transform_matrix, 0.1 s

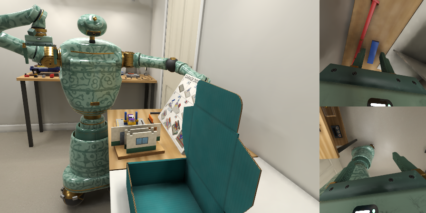R 340 -268 296, 0 0 -100, 0 -100 0, 110. L 583 528 18, 0 0 -100, 1 -100 0, 42. Base. Camera 1501 -170 410, -86 42 -29, 42 91 6
right matrix: 1.000 0.000 -0.001 0.340 0.000 -1.000 0.000 -0.268 -0.001 0.000 -1.000 0.296; gripper: 0.110
left matrix: 1.000 0.012 0.000 0.583 0.012 -1.000 -0.001 0.528 0.000 0.001 -1.000 0.018; gripper: 0.042
base: 0.000 0.000 0.000

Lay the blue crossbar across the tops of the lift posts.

left matrix: 1.000 0.012 0.002 0.582 0.012 -1.000 -0.001 0.527 0.002 0.001 -1.000 0.014
